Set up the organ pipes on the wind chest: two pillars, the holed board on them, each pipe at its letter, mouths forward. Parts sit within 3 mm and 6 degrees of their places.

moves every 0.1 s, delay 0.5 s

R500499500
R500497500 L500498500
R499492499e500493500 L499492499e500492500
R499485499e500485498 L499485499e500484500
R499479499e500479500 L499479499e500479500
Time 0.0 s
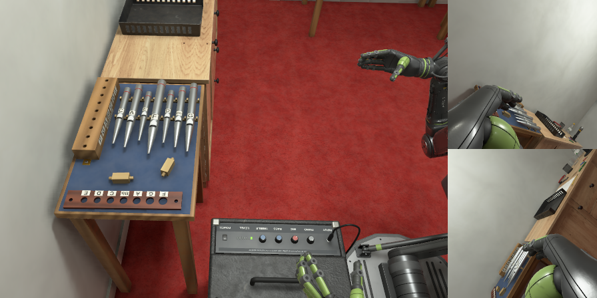C551 R619675466416497445445500584096t515488623i521606624m504606625r487607622l472604602e695747450 L557679315501505600595530498096t515512623i521394624m504394625r487393622l472396602e632740271

R500474500e500476505 L500475500e498477499
R500474500e500476505 L500475500e498477499
R500476499e500478502 L500477500e499478499
R500479499e500480500 L499479499e500479500
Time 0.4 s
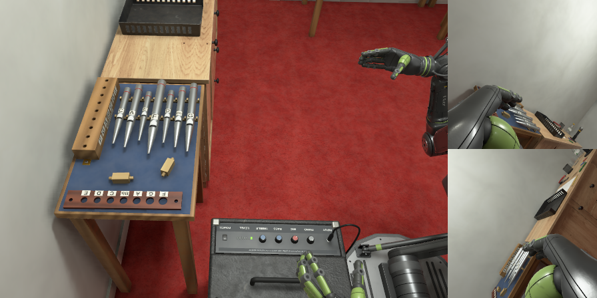C551 R619671466416497445445500584096t515488623i521606624m504606625r487607622l472604602e695743451 L557675315501505600595530498096t515512623i521394624m504394625r487393622l472396602e631736271

R500480499e500481499 L500480499e500480500
R499481500e500481498 L500481499e501481501
R499479500e500480499 L500479500e500480500
R500479500e500480500 L500479500e500479500
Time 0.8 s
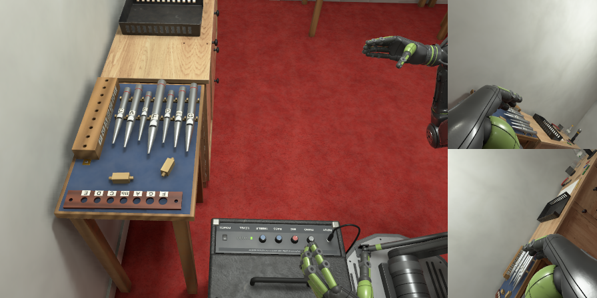C551 R619662466416497445445500584096t515488623i521606624m504606625r487607622l472604602e695735452 L557666315501505600595530498096t515512623i521394624m504394625r487393622l472396602e631729271

R500480499e500480500 L500480499e500480500
R500483499e500483496 L500483499e502482501
R500489499e500487492 L500489499e503486502
hold
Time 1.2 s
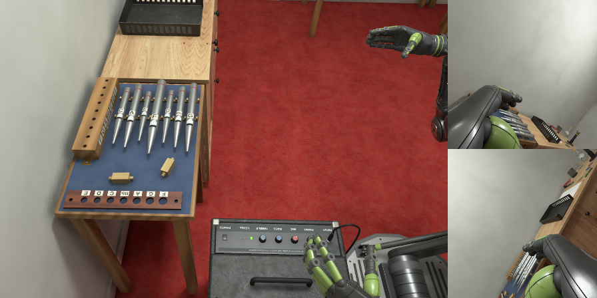C551 R619652466416497445445500584096t515488623i521606624m504606625r487607622l472604602e694724452 L557655315501505600595530498096t515512623i521394624m504394625r487393622l472396602e631717270

hold
hold
L500498500
hold
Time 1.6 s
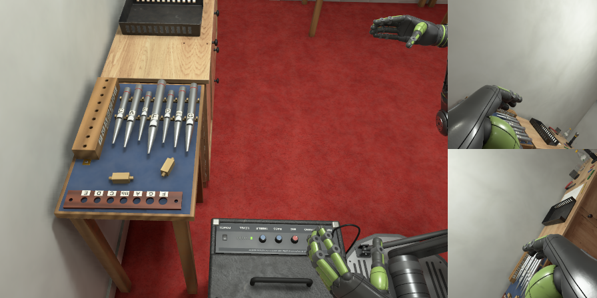C551 R619645466416497445445500584096t515488623i521606624m504606625r487607622l472604602e695718452 L557649315501505600595530498096t515512623i521394624m504394625r487393622l472396602e631711271

hold
Li501500500r500505501
Lm501500500r500528499l501515506
Li502500500m502500500r501560478l505546502
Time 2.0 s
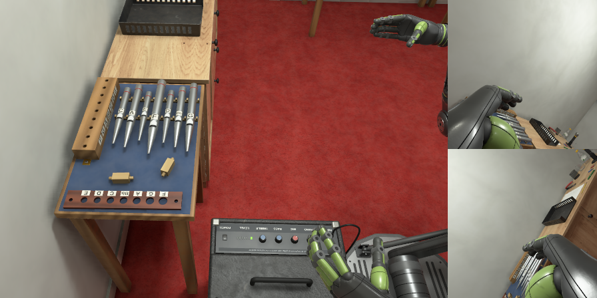C551 R619645465416497445445500584096t515488623i521606624m504606625r487607622l472604602e695717450 L557648315501505600595530498096t515512623i521394624m504394625r487393622l472396602e632709271

Lr502559452l507563478
Lr504534447l506547454
Lr502508466l504519457
Ll500500479
Ll500498495
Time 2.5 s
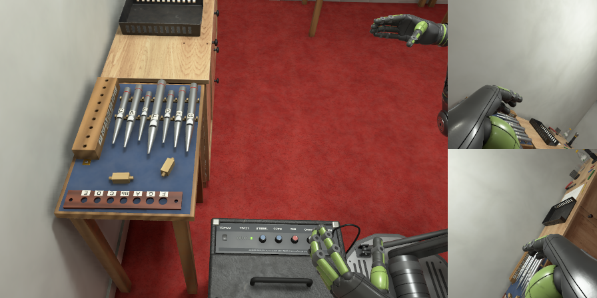C551 R619645465416497445445500584096t515488623i521606624m504606625r487607622l472604602e695717450 L557648315501505600595530498096t515512623i522395624m504394625r487412622l473405606e631709271

Ll500500498
Ri501500500r500495501 Ll501500498
Rm501500500r500472499l501485506
Ri502500500m502500500r501440477l505454502
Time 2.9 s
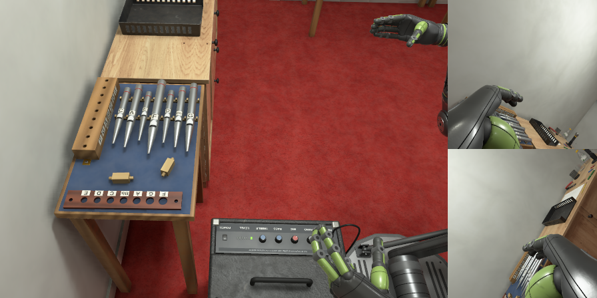C551 R619645465416497445445500584096t515488623i521606624m504606625r487607622l472604602e695717450 L557648315501505600595530498096t515512623i523394624m506394625r490460568l479462564e631709271

Rr502441452l507437478
Rr505466447l506453454
Rr503492468l504481457
Rr500500492l500500479
Rr500500498l501500496
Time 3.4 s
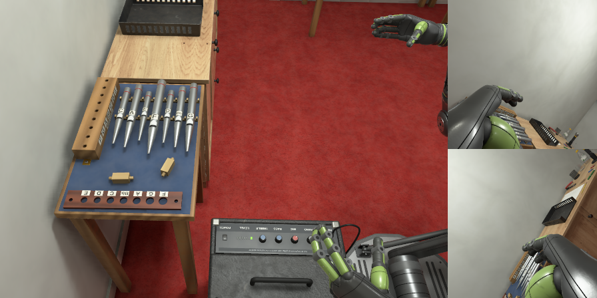C551 R619645465416497445445500584096t515488623i522605624m504606625r487588622l472595606e695717450 L557648315501505600595530498096t515512623i523394624m506394625r490460566l479461560e631709271

R498498498499499500500t500509501i501488501m500491500r499500498l501500497 L500502502498500501500t500491501i501512501m500509500
R494495494495496501500t500512501i501485501m500488500 L499508507494499503500t500488501i501515501m500512500
R490493491491493502500t500513501i500487500m500488500 L499514512490498504500t500487501i500513500m500512500
R486491487488490502500t500512500i500489500m500488500 L499518516486498506500t500488500i500511500m500512500
